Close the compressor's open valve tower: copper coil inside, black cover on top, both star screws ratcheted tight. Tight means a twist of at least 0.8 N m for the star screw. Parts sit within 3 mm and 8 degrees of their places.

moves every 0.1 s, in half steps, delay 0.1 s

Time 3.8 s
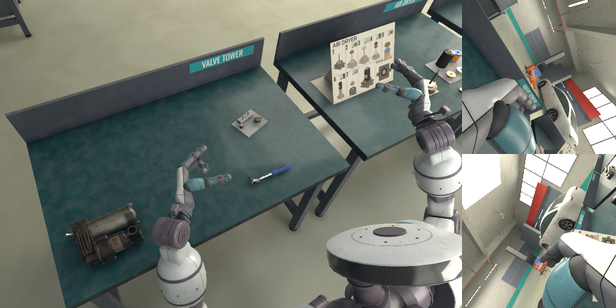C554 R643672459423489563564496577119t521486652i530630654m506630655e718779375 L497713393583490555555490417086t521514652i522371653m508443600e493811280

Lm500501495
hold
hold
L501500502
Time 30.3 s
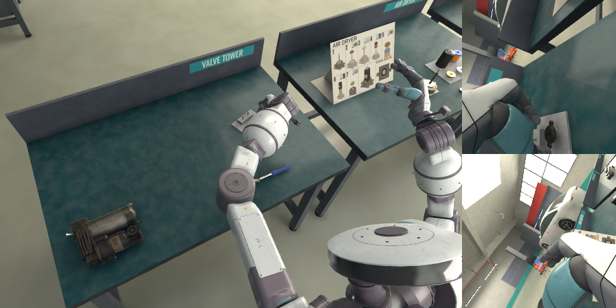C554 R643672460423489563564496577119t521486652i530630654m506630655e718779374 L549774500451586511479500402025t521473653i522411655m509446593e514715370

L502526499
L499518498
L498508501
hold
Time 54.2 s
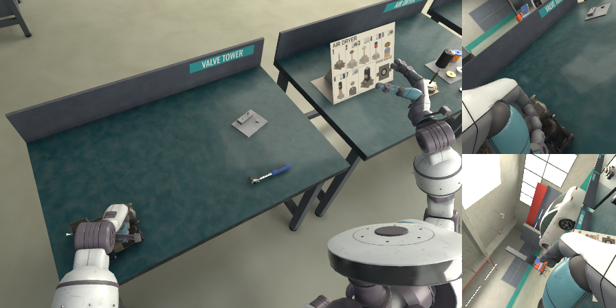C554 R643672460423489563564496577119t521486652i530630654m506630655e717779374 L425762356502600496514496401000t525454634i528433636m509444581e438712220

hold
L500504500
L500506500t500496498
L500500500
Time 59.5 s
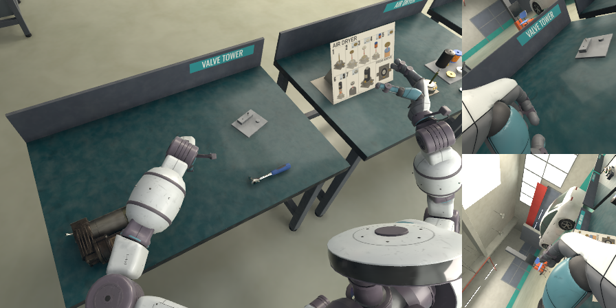C554 R643672460423489563564496577119t521486652i530630654m506630655e717779374 L476763430501600499514499401008t524462633i526421636m509446593e440717296

L568508589e547504598
L568510589501500502500e550502593
L566508590e556502591
L566510590e562500591
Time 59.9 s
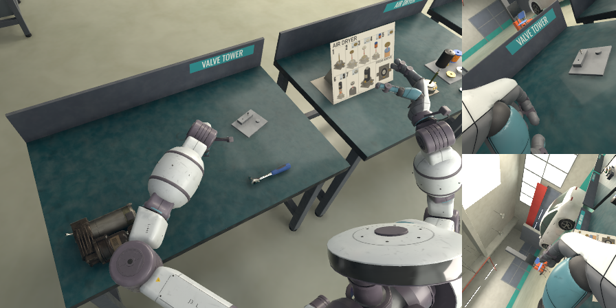C554 R643672460423489563564496577119t521486652i530630654m506630655e718779374 L490764449501600499514499401008t524462633i526421636m509446593e450718317

L566508590
L566508590
L566510590
L568510589e582500578
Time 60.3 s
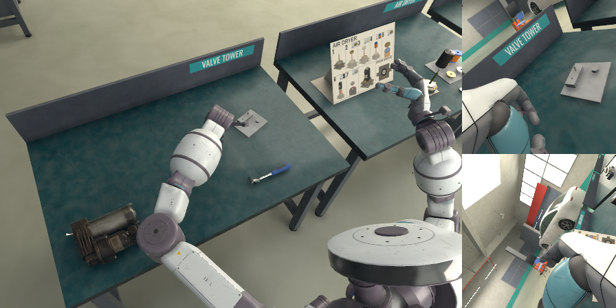C554 R643672460423489563564496577119t521486652i530630654m506630655e717779374 L504766468500600499514499401008t524462633i526421636m509446593e464718337

L568510589e588494576
L566506590e597492578
L566508590e606496573
L564510587e611484569
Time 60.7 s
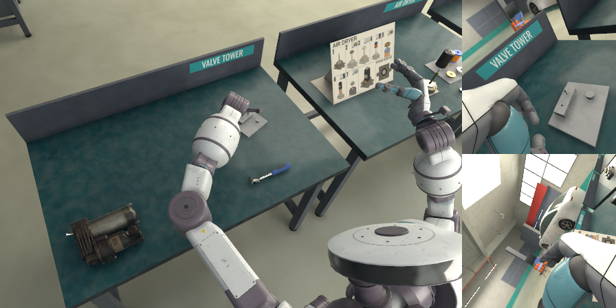C554 R643672459423489563564496577119t521486652i530630654m506630655e717779374 L519769488501600499514498401008t524462633i526421636m509446593e484718354

L559508581e613476560
L544504563e596482545
L530500543
L512502521
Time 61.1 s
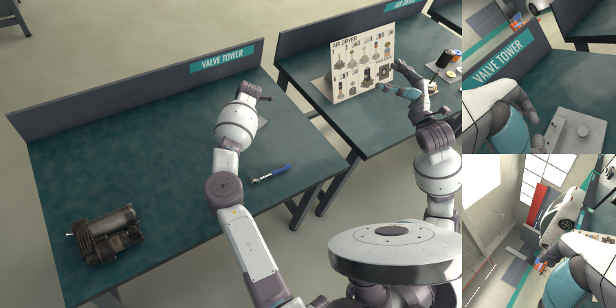C554 R643672460423489563564496577119t521486652i530630654m506630655e717779374 L532770504501600499514498401008t524462633i526421636m509446593e508714367

hold
hold
hold
L508512504501502502500
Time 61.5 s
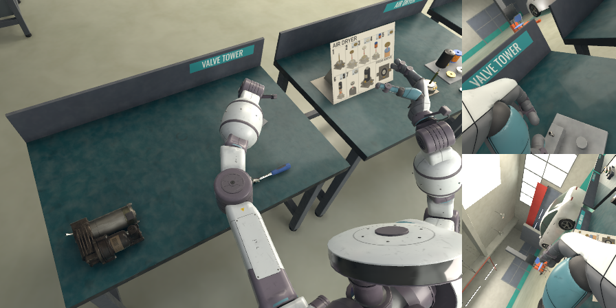C554 R643672460423489563564496577119t521486652i530630654m506630655e717779374 L533771507500600499514499401008t524462633i526421636m509446593e513714369

L518524509
L516528507
L507522505
L501518502
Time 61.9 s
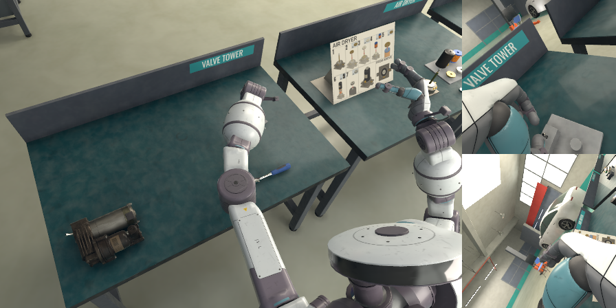C554 R643672460423489563564496577119t521486652i530630654m506630655e717779374 L536775508500600500513500401008t524462633i526421636m509446593e516716370

L500516500
L500512500
hold
hold
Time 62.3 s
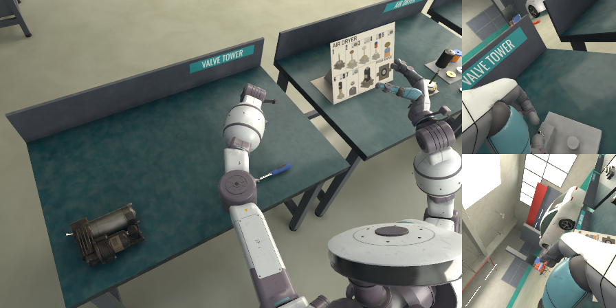C554 R643672459423489563564496577119t521486652i530630654m506630655e717779374 L536778508500600500513500401008t524462633i526421636m509446593e516718370

hold
L500498500
hold
hold
hold
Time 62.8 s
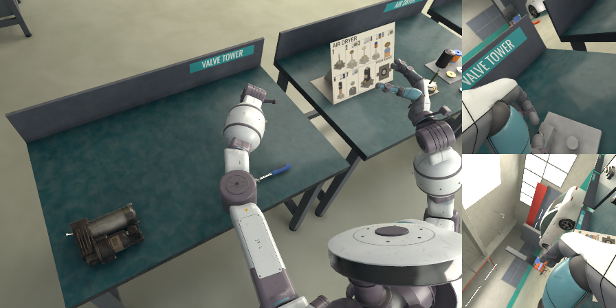C554 R643672460423489563564496577119t521486652i530630654m506630655e717779374 L536778509500600500513500401008t524462633i526421636m509446593e517718370

L503500500
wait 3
Lt500499500i500502500
Lt500496500i501506500
hold
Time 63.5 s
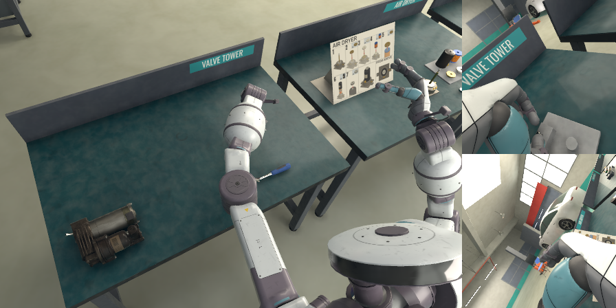C554 R643672460423489563564496577119t521486652i530630654m506630655e717779374 L536778509500600500513500401008t524462633i526422636m509446593e517718370

Lt500496500i501506500
Lt500497500i501506500
Lt500497500i500506500
Lt500497500i500506500
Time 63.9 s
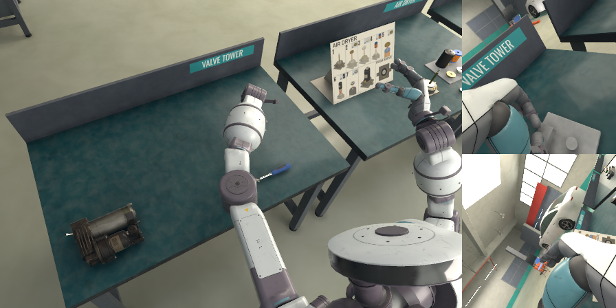C554 R643672460423489563564496577119t521486652i530630654m506630655e717779374 L536778509500600500513500401000t524458633i527429636m509446593e517718370

Lt500496500
Lt500496500
Lt500500499i500502499
Lt501498498i501504497m500500498
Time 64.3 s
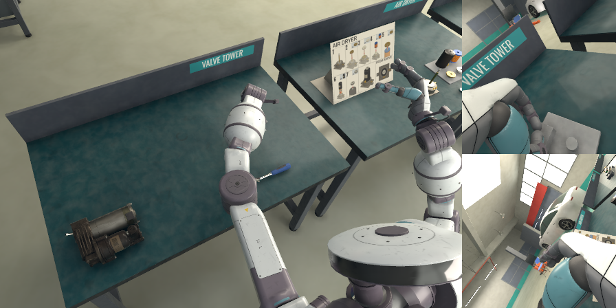C554 R643672459423489563564496577119t521486652i530630654m506630655e717779374 L536778509500600500513500401000t524455634i527433637m509446593e517718370

Li501505497m500501496
Lt501496498
L500498500m500500496
L499488498m500500496
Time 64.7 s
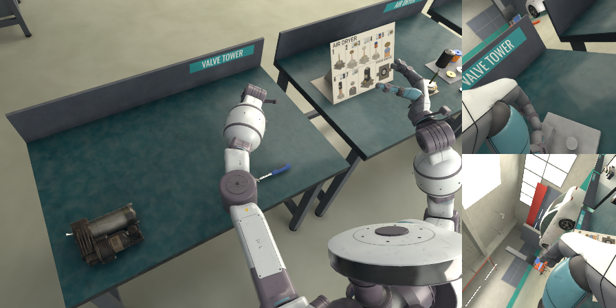C554 R643672460423489563564496577119t521486652i530630654m506630655e717779374 L536778509500600500513500401000t524456633i528434636m509446590e517718370

L496478495m500500496
L485474481
L474480465m500500496e427488474
L453484440e391490455
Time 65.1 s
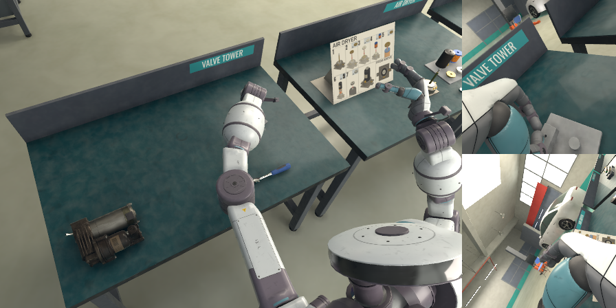C554 R643672460423489563564496577119t521486652i530630654m506630655e717779374 L535774507499600500513500401000t524456633i528434636m509446585e513716369

L441488422e374494438
L431488412m500499498e375496429
L431488409499500498500e385496426
L431488409e394498421
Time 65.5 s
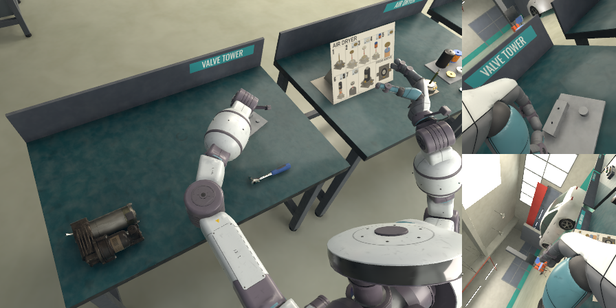C554 R643672459423489563564496577119t521486652i530630654m506630655e717779374 L524771492499600501513501401000t524456633i528434636m509446582e488715357

L431490409e404496421
L431488409e412498417
L430488408e417496415
L430488408e423494413
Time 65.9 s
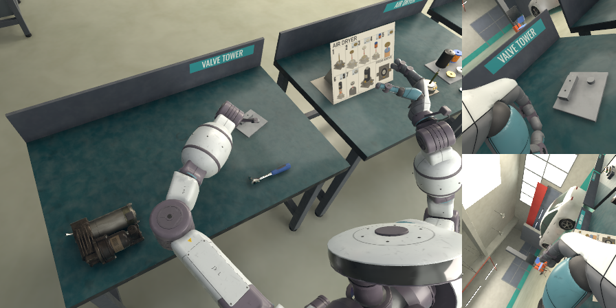C554 R643672460423489563564496577119t521486652i530630654m506630655e717779374 L510769473499600501514502401000t524456633i528434636m509445581e467714340

L431490409e431494412
L431490409e435496408
L431488409e441494409
L430488408e445494405
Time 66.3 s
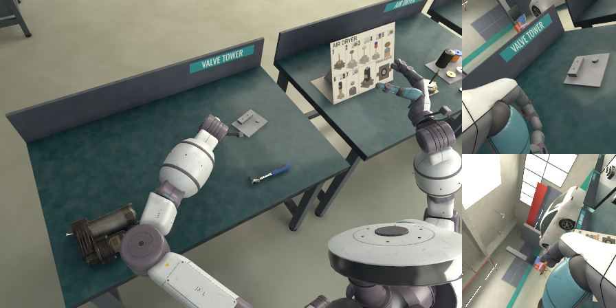C554 R643672459423489563564496577119t521486652i530630654m506630655e717779374 L495766453499600501513502401000t524456633i528434636m509445581e452713321

L430488408e451494406
L430488408e454494400
L431488409e460496401
L431486409e465494397
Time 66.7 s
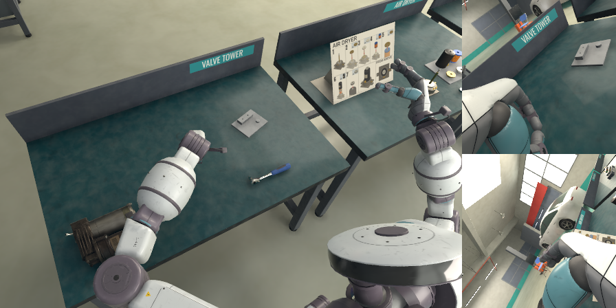C554 R643672459423489563564496577119t521486652i530630654m506630655e717779374 L481764434499600501513501401000t524456633i528434636m509445581e441712301

L431488409e470494398
L431488409e476494398
L431488409499500498500e480494397
L431488409e486494398
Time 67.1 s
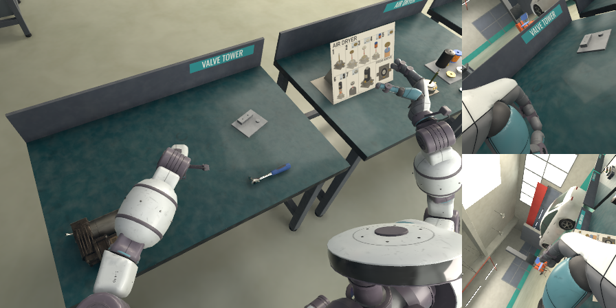C554 R643672459423489563564496577119t521486652i530630654m506630655e717779374 L466761415499600501513501401000t524456633i528434636m509445581e435711279

L431488409e490496397
L429488411e495494403
L431490409e500496405
L431486409e504494404
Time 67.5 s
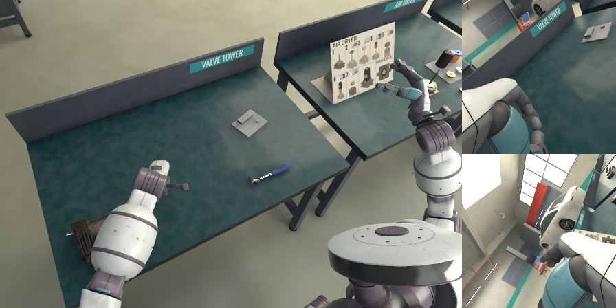C554 R643672459423489563564496577119t521486652i530630654m506630655e717779374 L452758395499600501513501401000t524456633i528434636m509445581e433710257

L434488410e508494406
L434492410e512496410
L431496409e516500412
L432500414e518498418
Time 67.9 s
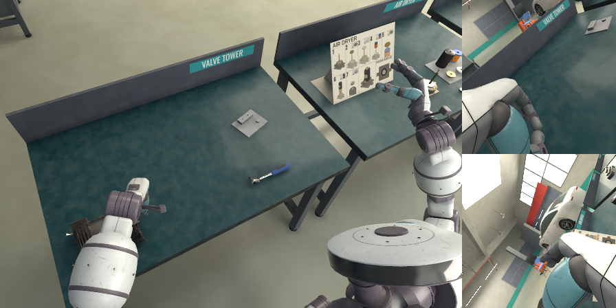C554 R643672459423489563564496577119t521486652i530630654m506630655e717779374 L437756376499600501513501401000t524456633i528434636m509445581e434709236

L437502420
L454504437
L469502459
L485500481
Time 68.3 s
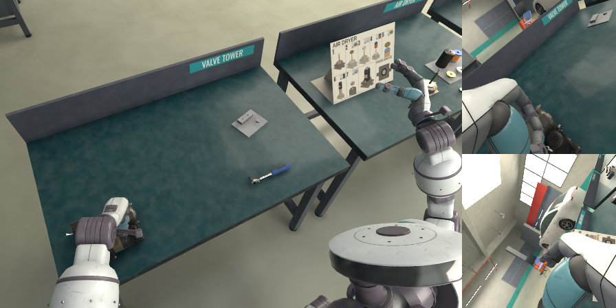C554 R643672459423489563564496577119t521486652i530630654m506630655e717779373 L425756359500600501514501401000t524456633i528434636m509445581e438709220

hold
hold
hold
Re505500512 L510500510497498497500e494514515
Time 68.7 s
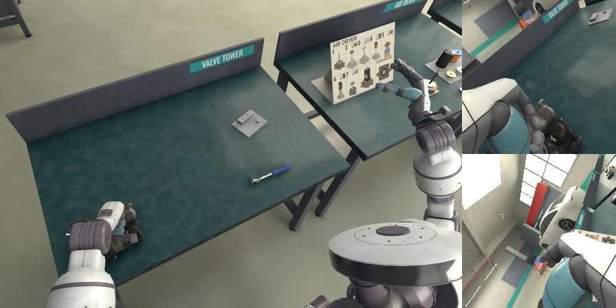C554 R643672460423489563564496577119t521486652i530630654m506630655e717779373 L423756357500600500513501401000t524456633i528434636m509445581e439709218

L522500523496498495500e490514529
L534500535495500494500
L536496538495500494500
L527512527496500495500
